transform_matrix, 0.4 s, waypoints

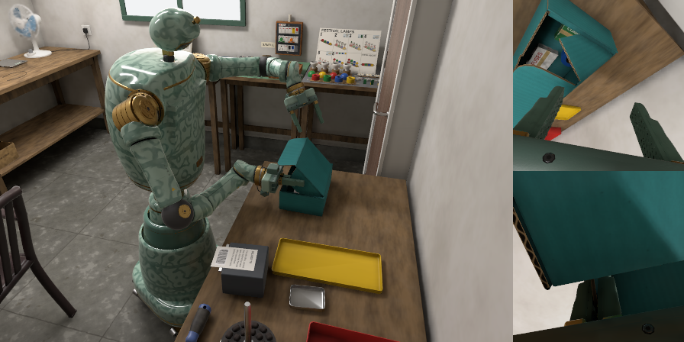R 559 -112 118, 100 -7 2, 7 100 1, 2. L 554 119 220, 48 -36 -80, 84 45 30, 76. Base. Camera 663 -1121 794, -21 82 -53, 97 24 0
right matrix: 0.020 0.068 0.998 0.559 0.013 0.998 -0.068 -0.112 -1.000 0.014 0.019 0.118; gripper: 0.002
left matrix: -0.250 0.841 0.480 0.554 0.816 0.450 -0.362 0.119 -0.520 0.302 -0.799 0.220; gripper: 0.076
base: 0.000 0.000 0.000

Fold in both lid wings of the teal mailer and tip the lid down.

right matrix: 0.004 0.068 0.998 0.559 0.014 0.998 -0.068 -0.112 -1.000 0.014 0.003 0.115; gripper: 0.000
left matrix: -0.017 0.993 0.119 0.533 0.964 0.048 -0.260 0.036 -0.264 0.111 -0.958 0.224
